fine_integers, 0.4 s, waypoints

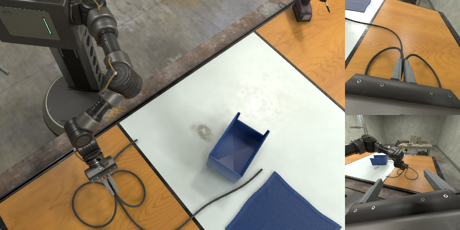R 443 -12 364, 46 87 -17, 88 -42 21, 110. L 711 429 117, 63 53 -56, 65 -76 0, 7. Camera 955 630 1312, -44 -1 -90, -11 99 4
44263,-1187,36447,-16407,-12430,-15688,11000,71102,42884,11691,-23707,-8710,-12519,739

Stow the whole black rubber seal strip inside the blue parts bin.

44228,-1185,36459,-16394,-12433,-15684,11000,71725,41885,6317,-23653,-8744,-12477,0
